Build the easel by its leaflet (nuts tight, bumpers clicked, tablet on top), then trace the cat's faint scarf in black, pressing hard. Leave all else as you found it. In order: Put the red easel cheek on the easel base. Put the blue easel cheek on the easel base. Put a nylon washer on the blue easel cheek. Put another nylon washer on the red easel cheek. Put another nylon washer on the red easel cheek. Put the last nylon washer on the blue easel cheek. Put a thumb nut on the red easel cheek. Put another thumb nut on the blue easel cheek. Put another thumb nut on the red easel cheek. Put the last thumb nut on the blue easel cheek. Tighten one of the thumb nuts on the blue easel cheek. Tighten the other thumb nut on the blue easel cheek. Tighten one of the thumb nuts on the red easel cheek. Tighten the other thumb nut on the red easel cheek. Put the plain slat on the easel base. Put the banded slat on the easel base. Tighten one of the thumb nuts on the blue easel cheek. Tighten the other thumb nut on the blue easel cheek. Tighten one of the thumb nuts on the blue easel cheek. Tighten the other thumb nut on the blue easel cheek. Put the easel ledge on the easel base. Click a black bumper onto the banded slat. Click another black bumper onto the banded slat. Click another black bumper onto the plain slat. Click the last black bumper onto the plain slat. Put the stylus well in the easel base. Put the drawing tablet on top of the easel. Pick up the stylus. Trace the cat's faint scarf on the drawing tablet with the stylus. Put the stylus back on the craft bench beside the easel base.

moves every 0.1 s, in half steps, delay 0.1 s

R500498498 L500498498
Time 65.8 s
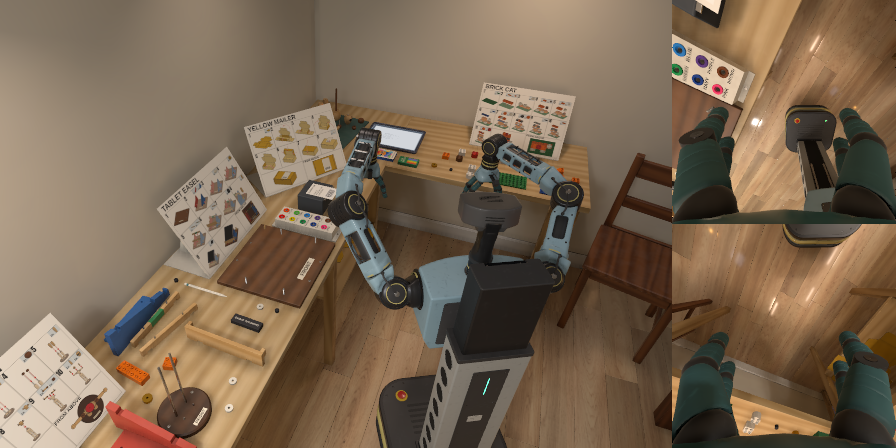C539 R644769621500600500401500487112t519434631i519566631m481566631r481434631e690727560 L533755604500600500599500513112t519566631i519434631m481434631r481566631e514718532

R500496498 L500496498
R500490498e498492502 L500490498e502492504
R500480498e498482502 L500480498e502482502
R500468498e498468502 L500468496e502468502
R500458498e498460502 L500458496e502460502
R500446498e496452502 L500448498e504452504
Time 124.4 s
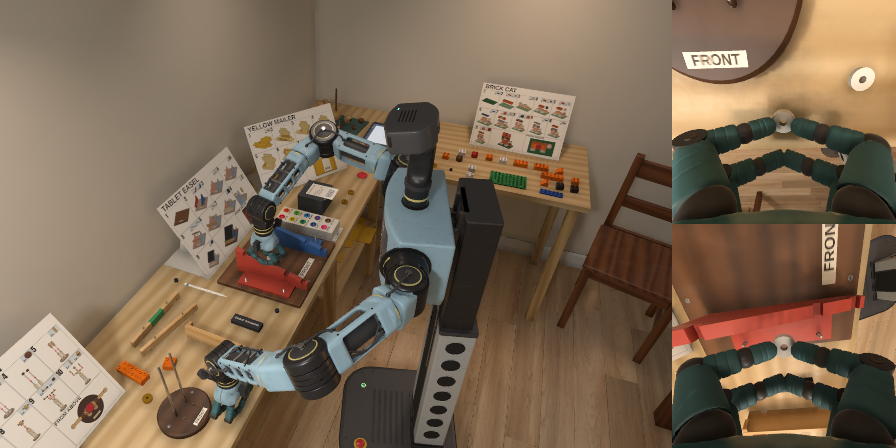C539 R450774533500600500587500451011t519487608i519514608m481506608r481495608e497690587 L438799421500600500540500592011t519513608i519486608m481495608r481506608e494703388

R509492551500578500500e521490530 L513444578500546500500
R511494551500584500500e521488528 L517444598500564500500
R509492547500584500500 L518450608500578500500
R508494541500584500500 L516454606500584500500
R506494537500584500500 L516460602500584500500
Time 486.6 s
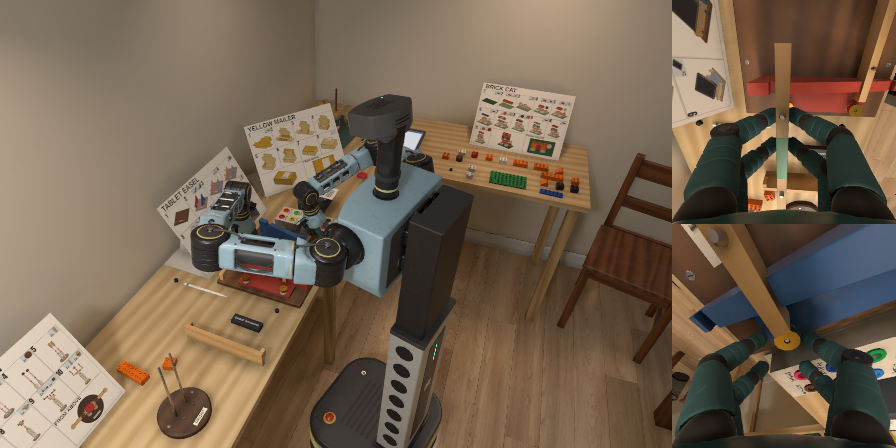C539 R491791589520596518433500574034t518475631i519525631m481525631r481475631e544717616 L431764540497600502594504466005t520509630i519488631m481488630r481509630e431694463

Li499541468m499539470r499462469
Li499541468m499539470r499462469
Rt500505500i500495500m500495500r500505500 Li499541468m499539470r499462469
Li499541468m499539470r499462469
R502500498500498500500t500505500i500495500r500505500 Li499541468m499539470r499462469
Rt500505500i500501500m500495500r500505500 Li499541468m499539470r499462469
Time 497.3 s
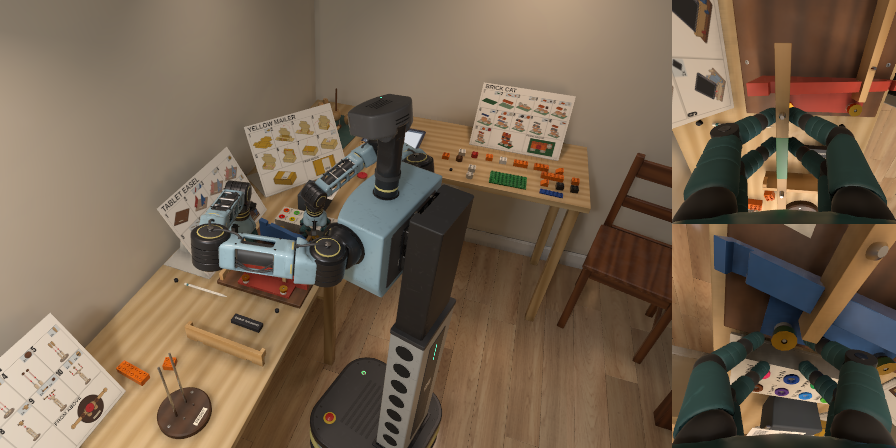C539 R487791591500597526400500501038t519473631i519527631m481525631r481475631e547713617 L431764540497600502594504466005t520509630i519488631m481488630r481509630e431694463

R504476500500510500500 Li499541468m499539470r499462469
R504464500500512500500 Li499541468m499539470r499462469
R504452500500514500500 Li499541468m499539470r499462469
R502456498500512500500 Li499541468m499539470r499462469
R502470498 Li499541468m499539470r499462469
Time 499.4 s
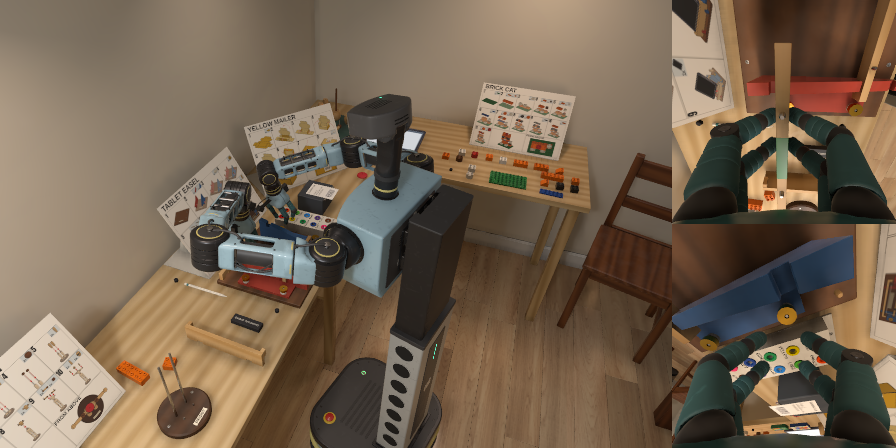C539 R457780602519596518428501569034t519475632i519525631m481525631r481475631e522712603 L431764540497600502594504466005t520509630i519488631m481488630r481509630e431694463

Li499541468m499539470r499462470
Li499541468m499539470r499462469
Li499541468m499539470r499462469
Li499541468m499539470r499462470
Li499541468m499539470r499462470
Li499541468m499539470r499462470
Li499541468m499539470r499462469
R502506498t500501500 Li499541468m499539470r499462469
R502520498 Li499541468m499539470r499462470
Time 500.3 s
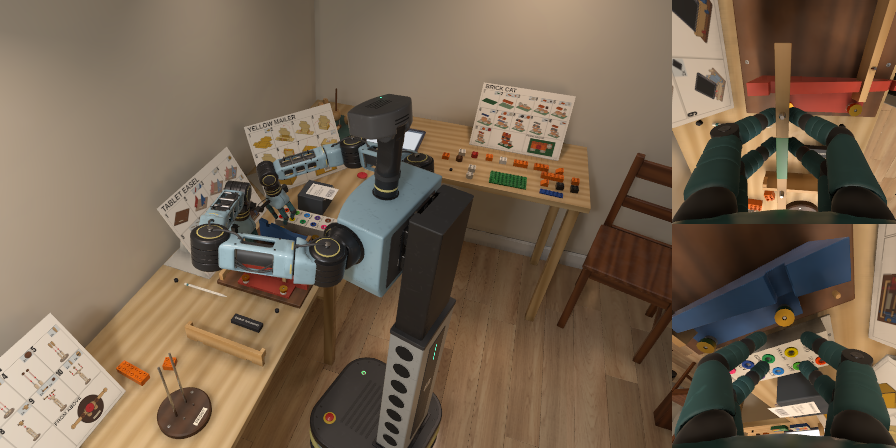C539 R457780602518596519427500569034t519475632i519525631m481525631r481475631e522712604 L431764540497600502594504466005t520509630i519488631m481488630r481509630e431694463

R502534498 Li499541468m499539470r499462470
R502542500 Li499541468m499539470r499462470
R502542500 Li499541468m499539470r499462469
R502536500 Li499541468m499539470r499462469
R502528498500500502500 Li499541468m499539470r499462470
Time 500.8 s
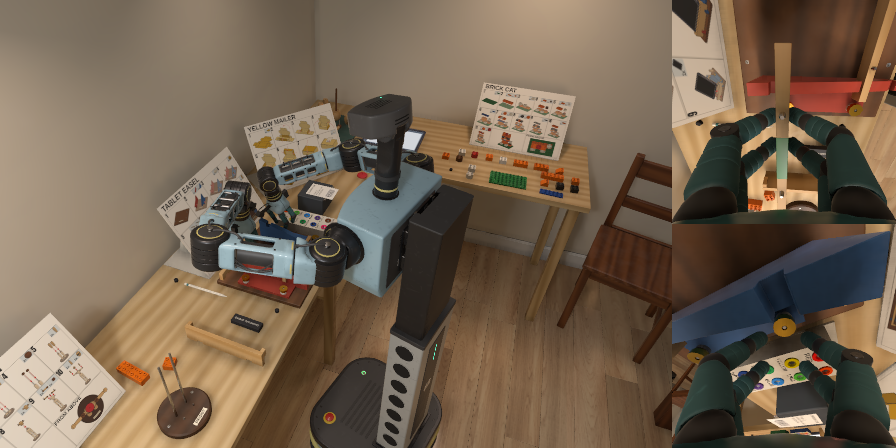C539 R457788602519596519428500569033t519475631i519525631m481525631r481475631e521716602 L431764540497600502594504466005t520509630i519488631m481488630r481509630e431694463

R502520498 Li499541468m499539470r499462470
R502512498 Li499541468m499539470r499462470
Li499541468m499539470r499462470
R502500500 Li499541468m499539470r499462469
Li499541468m499539470r499462469
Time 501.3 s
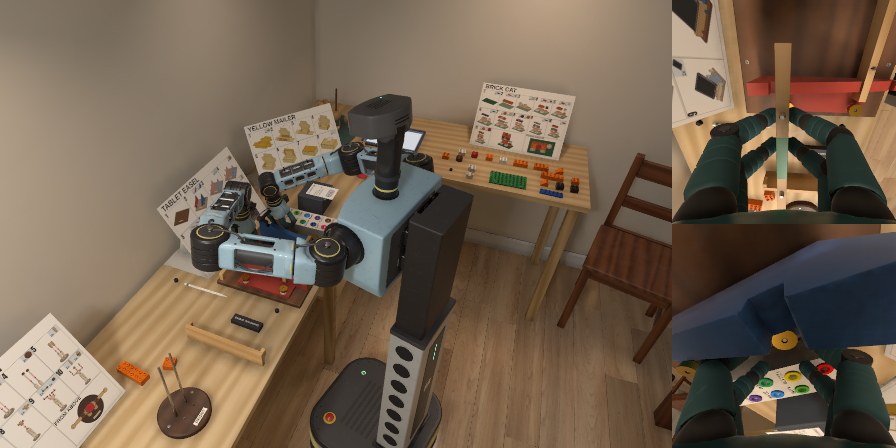C539 R457791602518597519428500569033t519475631i519525631m481525631r481475631e521717601 L431764540497600502594504466005t520509630i519488631m481488630r481509630e431694463

Li499541468m499539470r499462470
Li499541468m499539470r499462470
Rt500506500i500495500m500495500r500505500 Li499541468m499539470r499462470
Li499541468m499539470r499462470
R502500498500498500500t500506500i500495500m500495500r500505500 Li499541468m499539470r499462470
Ri500495500m500495500r500505500 Li499541468m499539470r499462470
R502498498500496500500t500501499i500499500m500495500r500505500 Li499541468m499539470r499462470
Rm500495500r500505500 Li499541468m499539470r499462470
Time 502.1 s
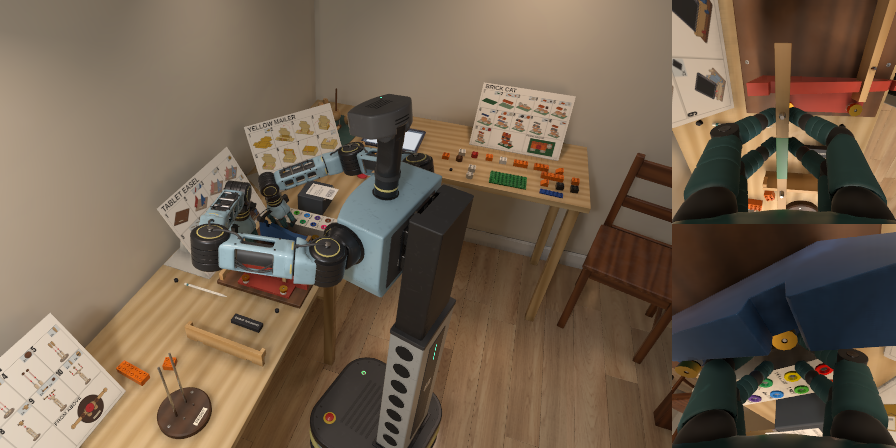C539 R457791602518597519427500568024t519481632i519521632m481519631r481481631e521717601 L431764540497600502594504466005t520509630i519488631m481488630r481509630e431694463

R502498500m500495500r500505500 Li499541468m499539470r499462470
R502498500500498500500m500495500r500505500 Li499541468m499539470r499462470
R502498500500496500500m500495500r500505500 Li499541468m499539470r499462470
Rm500495500r500505500 Li499541468m499539470r499462470
Rm500495500r500505500 Li499541468m499539470r499462470
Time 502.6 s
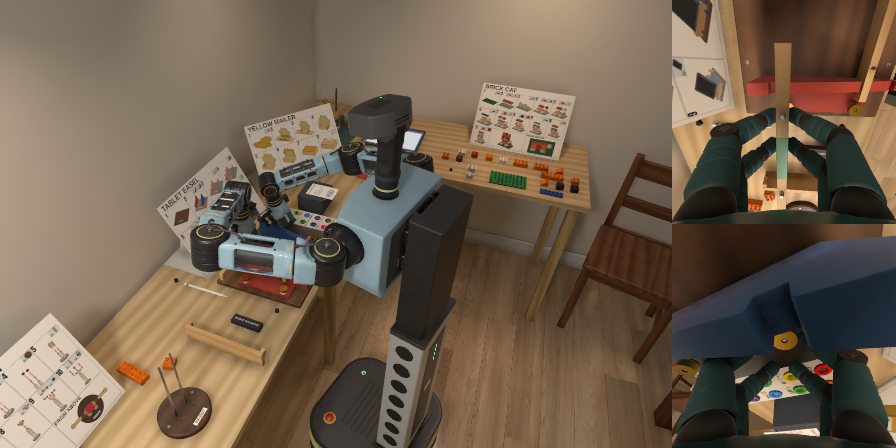C539 R457791602517597519426500567025t519480631i519521632m481512631r481488631e521717601 L431764540497600502594504466005t520509630i519488631m481488630r481509630e431694463

R502500498500498500500m500495500r500505500 Li499541468m499539470r499462470
R502500498500494500500m500495500r500505500 Li499541468m499539470r499462470
R502500500500482500500t500511496i500481493m500485492r500515492 Li499541468m499539470r499462470
R500498502500470500500t500522490i500465482m500471479r500529479 Li499541468m499539470r499462470
R500498502500460500500t500529484i500456470m500462467r500538467e501492506 Li499541468m499539470r499462470
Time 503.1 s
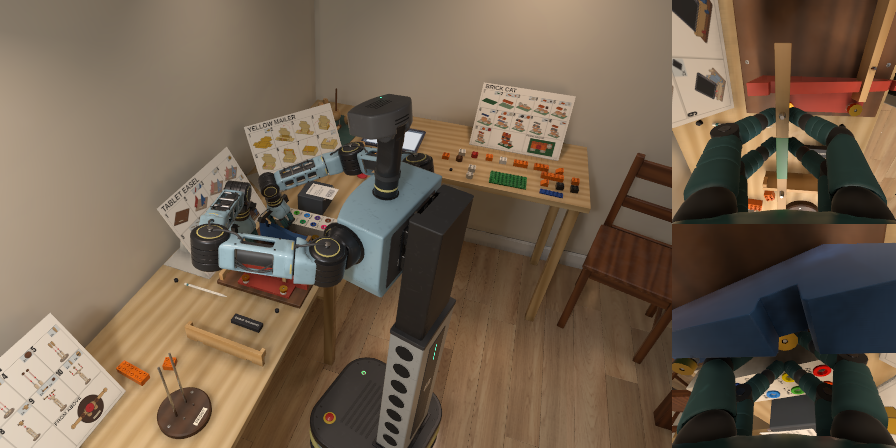C539 R457791602517597520423500564022t519482631i519520631m481506631r481494631e521717601 L431764540497600502594504466005t520509630i519488631m481488630r481509630e431694463

R498498502500456500500i500457471 Li499541468m499539470r499462470
R498498502500456500500 Li499541468m499539470r499462470
R498498502500456500500i500457471 Li499541468m499539470r499462470
R496496500500456500500t499527486 Li499541468m499539470r499462470
R496496500500454500500 Li499541468m499539470r499462470
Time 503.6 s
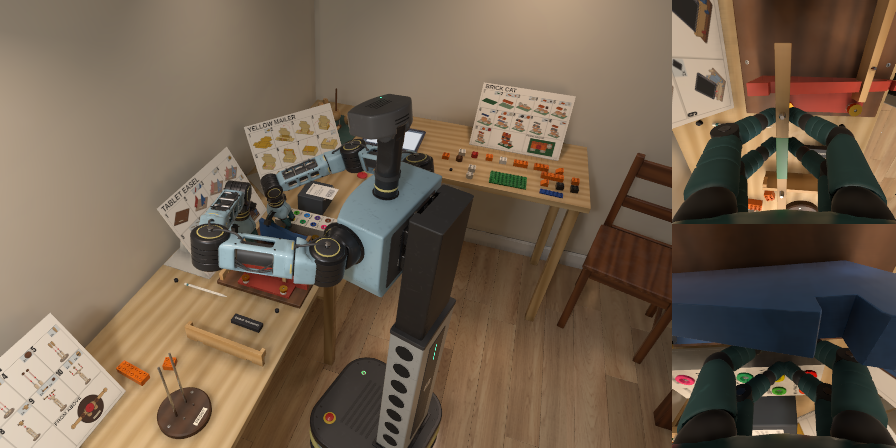C539 R456791603509596525406500535019t520484629i519519631m481505630r481495630e523715604 L431764540497600502594504466005t520509630i519488631m481488630r481509630e431694463

R496498500500454500500 Li499541468m499539470r499462470
R496498500500454500500 Li499541468m499539470r499462470
R496498498498454500500 Li499541468m499539470r499462470
R498498498498458500500e507490509 Li499541468m499539470r499462470
R498498498498470500500 Li499541468m499539470r499462470
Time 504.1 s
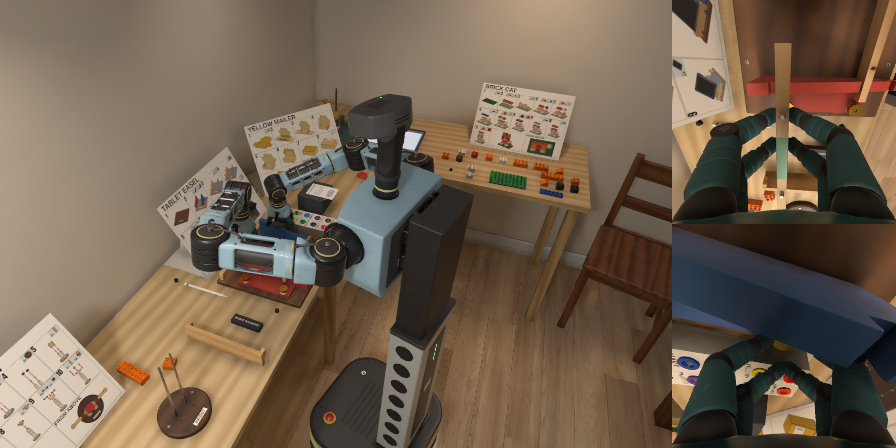C539 R455791604502596527400500506019t520484629i519519631m481505630r481495630e525715605 L431764540497600502594504466005t520509630i519488631m481488630r481509630e431694463

R500496498500484500500 Li499541468m499539470r499462470
Li499541468m499539470r499462470
Li499541468m499539470r499462470
Li499541468m499539470r499462470
Li499541468m499539470r499462470
R502498498t499514494i501475489m500479487r500521487 Li499541468m499539470r499462470
R502498498500502500500t500499500i500499500m500501500r500501500 Li499541468m499539470r499462470
R502498498500504500500t500498500i500502500m500502500r500498500 Li499541468m499539470r499462470
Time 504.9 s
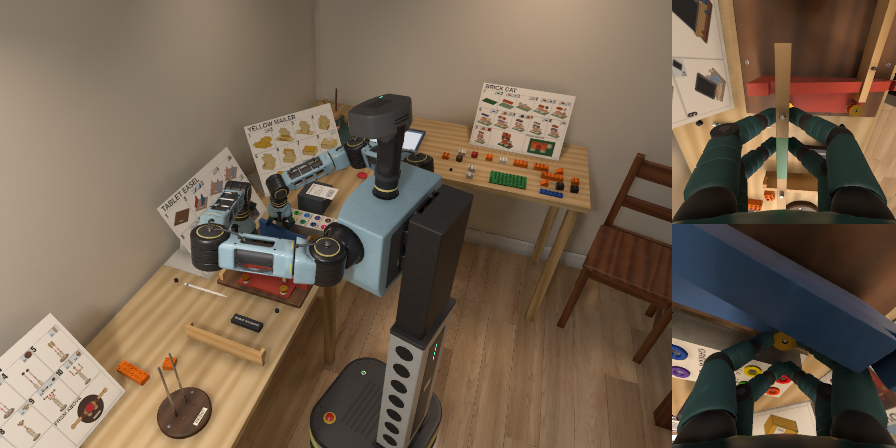C539 R454791604498596526400500493020t519483629i519519631m481505630r481495630e526714607 L431764540497600502594504466005t520509630i519488631m481488630r481509630e431694463

R504498498500506500500t500496500i500504500m500504500r500496500 Li499541468m499539470r499462470
R504498498500506500500t500492500i500508499m500513500r500486500 Li499541468m499539470r499462470
R504498500500506500500t499490501m500516500r500484500 Li499541468m499539470r499462470
R502498500500506500500t499495501i500503500r500486501 Li499541468m499539470r499462470
R502500500500506500500t499501501i500498500m500508500 Li499541468m499539470r499462470
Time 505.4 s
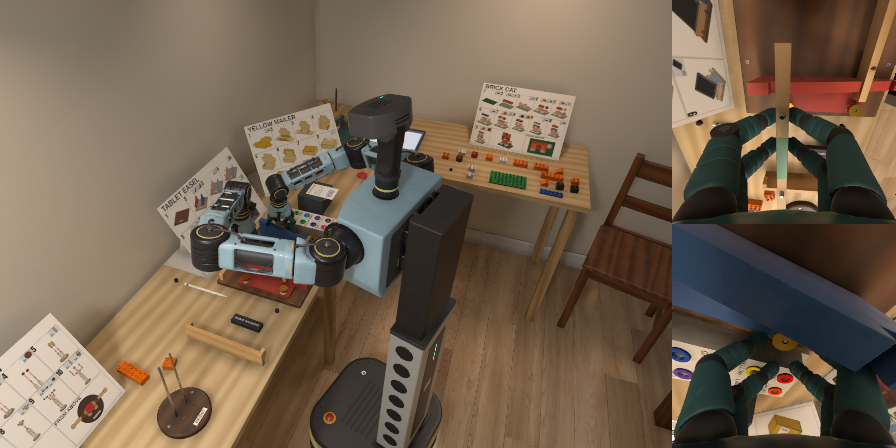C539 R454791603499596526400500497038t519473630i519527631m481519631r481481631e526714606 L431764540497600502594504466005t520509630i519488631m481488630r481509630e431694463

R504500498500516500500 Li499541468m499539470r499462470
R506498499500534500500r500498500 Li499541468m499539470r499462470
R508498497500552500500r500498500 Li499541468m499539470r499462470
R510498497500562500500 Li499541468m499539470r499462470
R510500497500566500500 Li499541468m499539470r499462470
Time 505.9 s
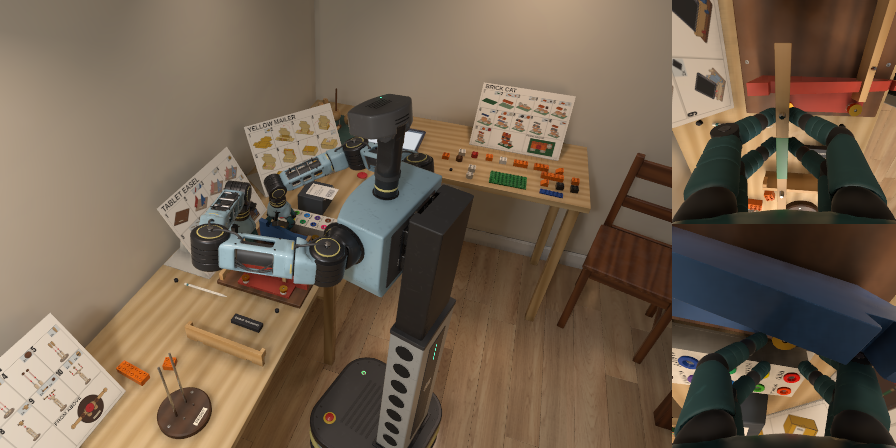C539 R455791603505597526402500518033t518475631i519525631m481524631r481476631e524715604 L431764540497600502594504466005t520509630i519488631m481488630r481509630e431694463

R510500497500566500500 Li499541468m499539470r499462470
R509498495500564502500 Li499541468m499539470r499462470
R509498493500564500500e482504482 Li499541468m499539470r499462470
R509498495502552500500 Li499541468m499539470r499462470
R506498497502532500500 Li499541468m499539470r499462470
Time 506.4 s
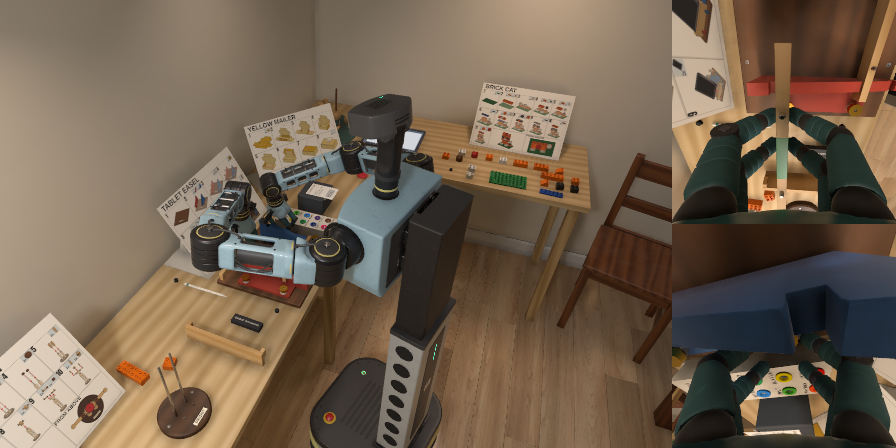C539 R457791602516597520421500562033t518475631i519525631m481524631r481475631e521716601 L431764540497600502594504466005t520509630i519488631m481488630r481509630e431694463

Li499541468m499539470r499462470
R502498498500504500500 Li499541468m499539470r499462470
Li499541468m499539470r499462470
Li499541468m499539470r499462470
Li499541468m499539470r499461470
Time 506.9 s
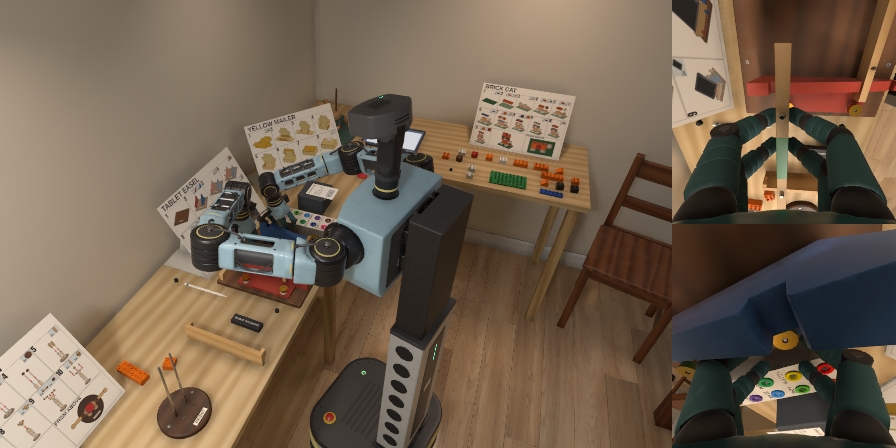C539 R457791602518596519428500569033t518475631i519525631m481524631r481475631e521717601 L431764540497600502594504466005t520509630i519488631m481488630r481509630e431694463

Rt500505500i500496500m500496500r500505500 Li499541468m499539470r499461470
Li499541468m499539470r499462470
R502498500500498500500t500505500i500496500r500505500 Li499541468m499539470r499461469
Rt500505500i500499500m500496500r500505500 Li499541468m499539470r499461469
R502498500500496500500t500505500i500501500m500496500r500505500 Li499541468m499539470r499461470
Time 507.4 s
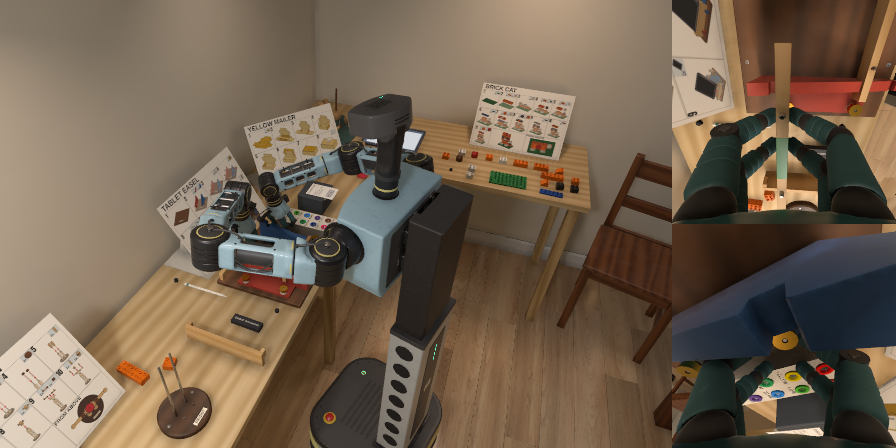C539 R457791602518596519427500569025t518481631i519522631m481520631r481481631e521717601 L431764540497600502594504466005t520509630i519488631m481488630r481509630e431694463

Rt500499500r500505500 Li499541468m499539470r499462470
R502500500500496502500m500496501r500505500 Li499541468m499539470r499461470
R502500500m500496501r500505500 Li499541468m499539470r499461469
R502500500500496500500m500496500r500505500 Li499541468m499539470r499461469
Rm500495500r500505500 Li499541468m499539470r499461470
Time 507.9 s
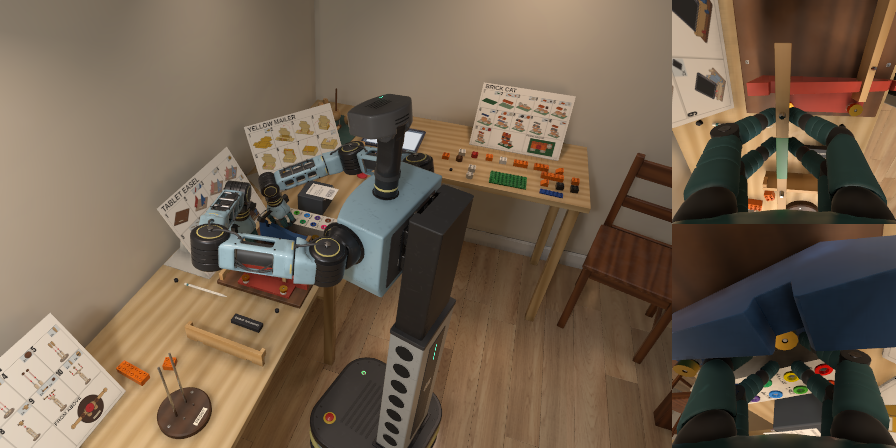C539 R457791602517597519426500567027t518480631i519523631m481515631r481487631e521716601 L431764540497600502594504466005t520509630i519488631m481488630r481509630e431694463

Rm500494500r500505500 Li499541468m499539470r499462470
R502498498500498500500m500495500r500505500 Li499541468m499539470r499461469
R502498498500494502500m500495500r500505500 Li499541468m499539470r499461469
R502498500500482502500m500495500
R500498502500470500500t500506499i500492498m500492497r500508497
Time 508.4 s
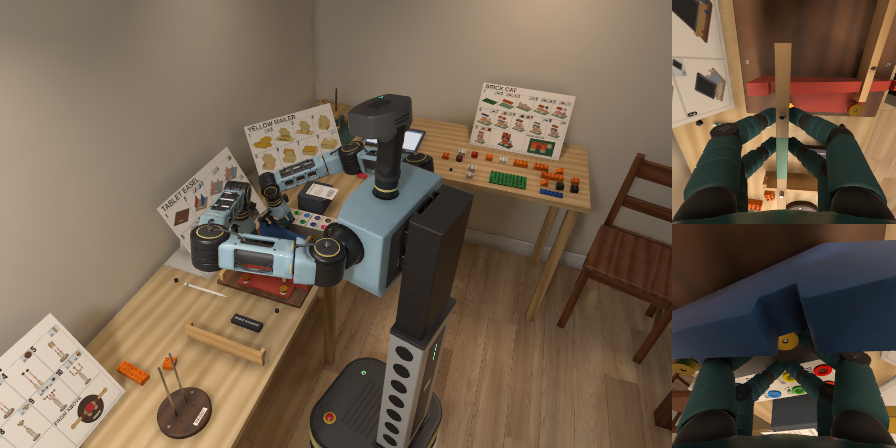C539 R457791602516597520423500564027t518480631i519523631m481508632r481494631e521716602 L431764540497600502594504466005t520509630i519488631m481488630r481509630e431694463

R500498502500460500500t500518493i500473489m500476485r500524485
R498498502500458500500t500502500i500501500m500497499r500502499
R498498502500456500500t500510496i500484494m500482491r500517491
R498498502500456500500t500520490i500467483m500468478r500532477
R498500502500456500500t500528484i500457473m500459466r500540465
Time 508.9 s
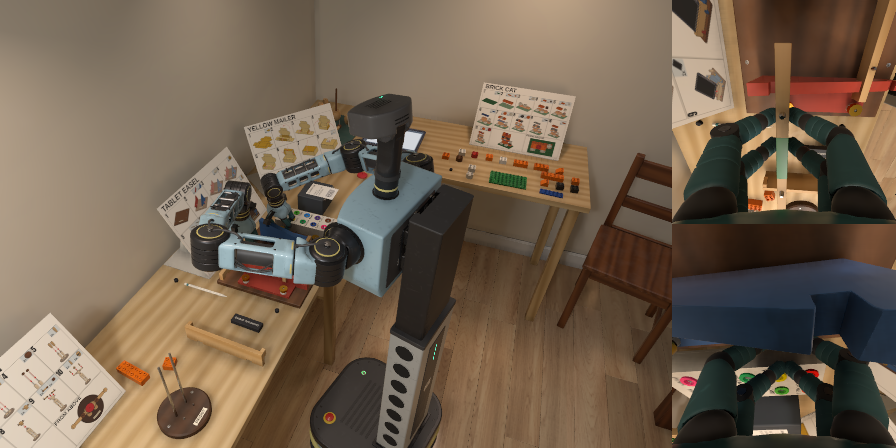C539 R456791603510597524407500538020t519484630i519520630m481506631r481496631e523716604 L431764540497600502594504466005t520509630i519488631m481488630r481509630e431694463

R496498500500456500500m500460466
R496498500500456500500
R496498500500456500500t500526486e507488509
R496498500500454500500i500458472
R496498498500458500500
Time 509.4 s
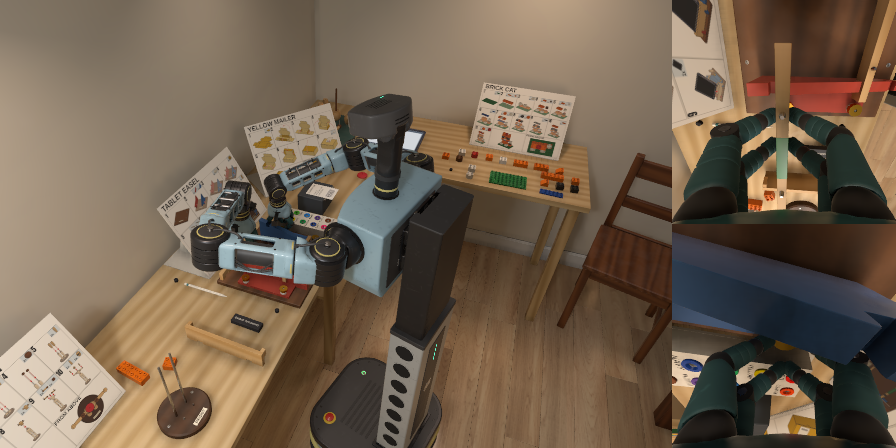C539 R455791604501596526400500506019t519485629i519520630m481505631r481496631e525714606 L431764540497600502594504466005t520509630i519488631m481488630r481509630e431694463

R498498498500470500500
hold
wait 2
Rt500520490i500466481m500468476r500532476
R502498498500504500500t500507498i500487496m500488494r500512494
Rt500499500i500501500m500501500r500499500
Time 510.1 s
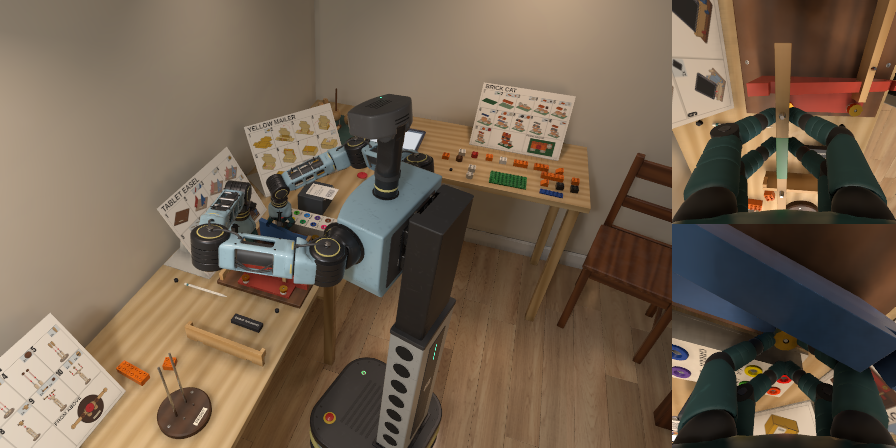C539 R454791604498596526400500493019t519484629i519520630m481505631r481496631e526714607 L431764540497600502594504466005t520509630i519488631m481488630r481509630e431694463

R502498498500506500500t500497500i500503500m500503500r500497500
R502498498500506500500t500496500i500505500m500505500r500495500
R502500498500506500500t500490501i500510500m500516500r500482500
R502500498500506500500t500490501i500507500
R504500498500510500500t500496501i500502500m500512500
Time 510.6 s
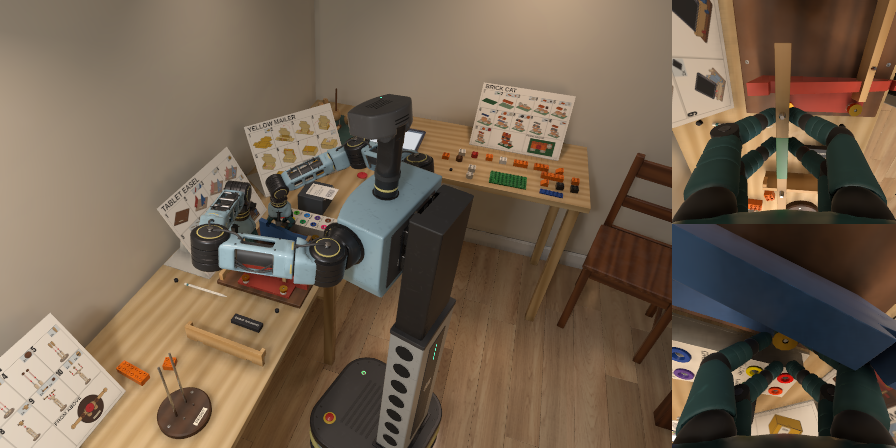C539 R454791603499596526400500497035t519476631i519527631m481516631r481485631e526714606 L431764540497600502594504466005t520509630i519488631m481488630r481509630e431694463

R506498499500526500500t500502500i500496500r500493499
R508498499500544500500r500495500
R510498499500558500500
R510498497500564500500r500499500
R510500497500566500500
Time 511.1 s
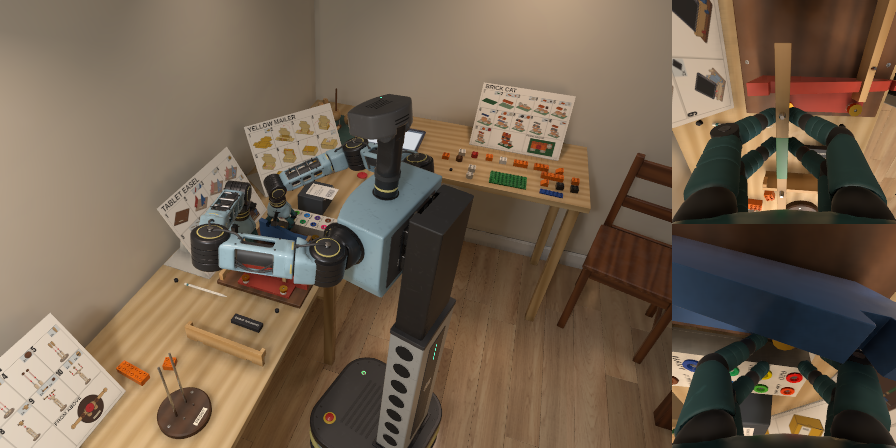C539 R456791603506597525403500523033t519476631i519525631m481524631r481475631e524715604 L431764540497600502594504466005t520509630i519488631m481488630r481509630e431694463

R508498497500564500500r500501500
R509498495500564500500e482504482
R509498495500560500500
R506498497502544500500
R504500496
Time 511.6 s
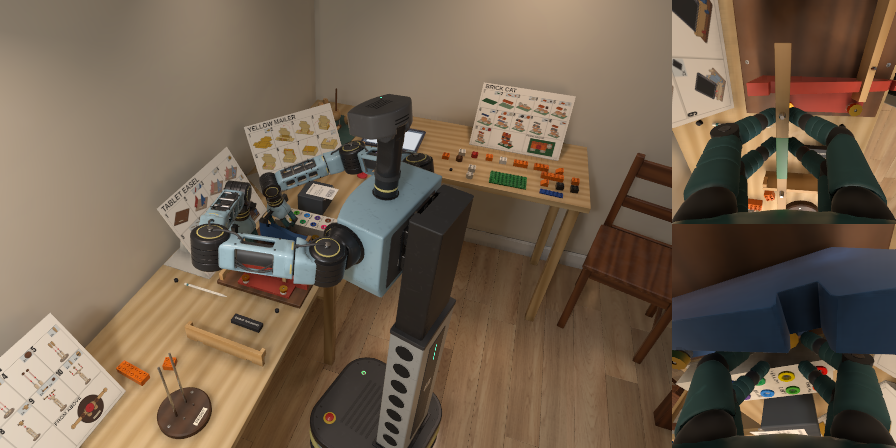C539 R457791603516597520421500562033t519476631i519525631m481524631r481475631e522716602 L431764540497600502594504466005t520509630i519488631m481488630r481509630e431694463

hold
hold
hold
hold
Rt500504500i500496500m500495500r500505500
R502498500498498500500
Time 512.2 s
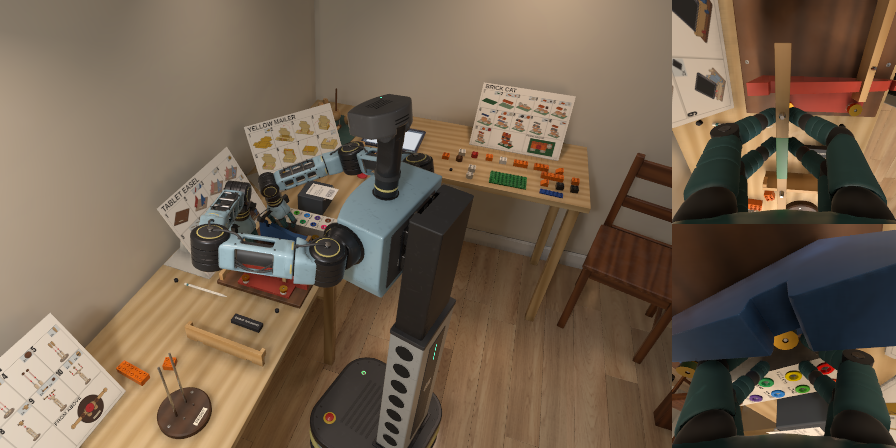C539 R457791602518596519428500569031t519477631i519524631m481524631r481476631e521717601 L431764540497600502594504466005t520509630i519488631m481488630r481509630e431694463

Rt500504500i500496500m500495500r500505500
R502498500500496500500t500504500i500496500m500495500r500505500
Rt500504500i500501500m500495500r500505500
Rt500499500i500501500m500495500r500505500
R504498498500498502500m500495500r500505500
